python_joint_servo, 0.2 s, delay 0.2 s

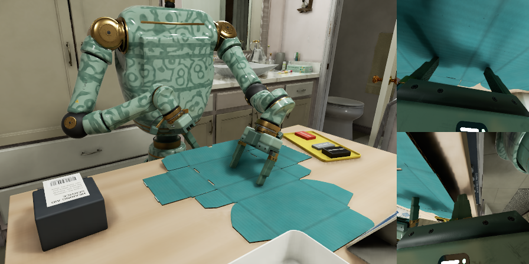R joints 18 30 -55 135 51 -96 3, 309 -30 22, 28 46 -84, -95 0 -31, 0. L joints 50 6 -40 70 84 -102 -23, 540 3 18, 0 -47 -88, 100 -1 0, 107. Torso joints 308. Base. Camera 1047 -460 372, -81 49 -33, 51 86 0
right.servo_j([0.317, 0.524, -0.967, 2.349, 0.891, -1.680, 0.045])
right.gripper.move(0.000)
left.servo_j([0.881, 0.100, -0.692, 1.224, 1.472, -1.781, -0.395])
left.gripper.move(0.107)
torso.move(0.308)
base.move(0.000, 0.000, 0.000)

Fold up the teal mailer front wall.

right.servo_j([0.424, 0.486, -0.925, 2.280, 1.121, -1.764, 0.098])
left.servo_j([0.875, 0.094, -0.695, 1.203, 1.455, -1.764, -0.413])
